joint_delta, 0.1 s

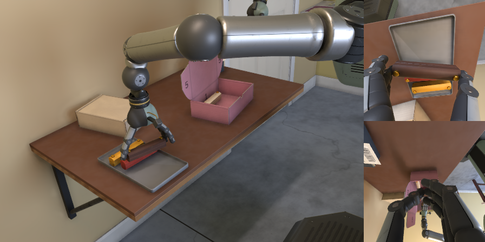R joints 110 49 -117 73 -70 49 -68, 596 -290 213, -6 57 -82, -99 -12 -1, 0, tips 0 -8 145, 23 2 146, 0 6 148, -23 2 146. L joints 106 55 -123 81 -71 12 7, 559 453 80, 0 0 -100, 30 95 0, 126, tips 0 81 142, 23 -80 144, 0 -67 146, -23 -79 145. Torso joints 657. Base. Camera -146 1100 695, 57 -66 -49, -79 -61 -8

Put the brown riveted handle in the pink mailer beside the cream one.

R500499499498500501499501t500502499i500500500m500496498r500499500 L525497528550459495570490t500494503i500501500m500514503r500500500 B500500500
